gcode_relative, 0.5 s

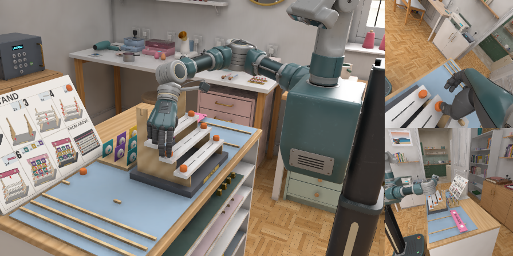R 417 139 145, -1 3 -100, -34 94 3, 31, tips 14 23 124, 24 69 125, 7 70 125, -10 41 66, -22 40 59. Base. Camera -57 938 624, 41 -82 -40, -89 -46 4

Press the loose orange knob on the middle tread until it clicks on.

G91 G1 X-0.2 Y-0.2 Z-7.2 A0.0 B0.0 C0.0 S31.5
M100 (ring) 0.0 -1.0 -0.2
